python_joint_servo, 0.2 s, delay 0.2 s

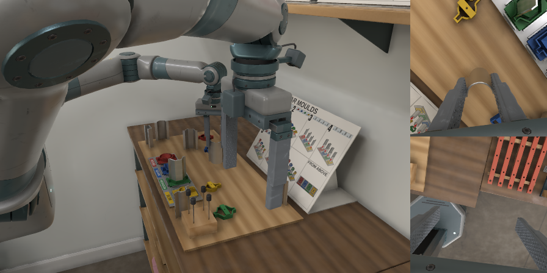R joints -14 132 27 117 -50 79 -142, 454 -362 341, 0 0 -100, 0 -100 0, 128. L joints 92 36 -92 89 91 -89 -73, 674 212 120, 1 0 -100, -81 58 -1, 42. Torso joints 671. Base. Camera 186 -776 638, 38 83 -41, 91 -42 -2
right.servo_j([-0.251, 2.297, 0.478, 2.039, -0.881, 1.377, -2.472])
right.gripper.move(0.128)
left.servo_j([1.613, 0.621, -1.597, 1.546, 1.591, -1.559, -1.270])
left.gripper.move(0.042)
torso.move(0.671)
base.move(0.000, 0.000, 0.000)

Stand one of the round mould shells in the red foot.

right.servo_j([-0.251, 2.300, 0.480, 2.034, -0.878, 1.381, -2.474])
left.servo_j([1.656, 0.861, -1.608, 1.829, 1.631, -1.579, -0.939])
left.gripper.move(0.034)
torso.move(0.669)
